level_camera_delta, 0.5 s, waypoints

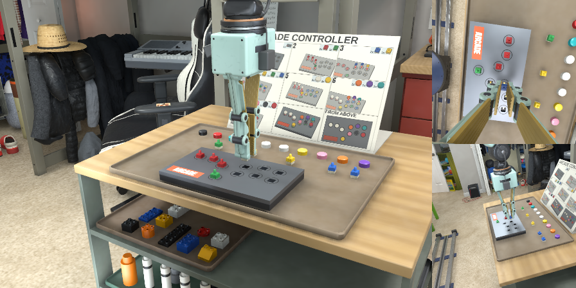R 51 339 856, 0 100 -1, 56 0 83, 13. Camera 418, -1 36 93, 100 4 0

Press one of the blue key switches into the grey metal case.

R500522500501500500487
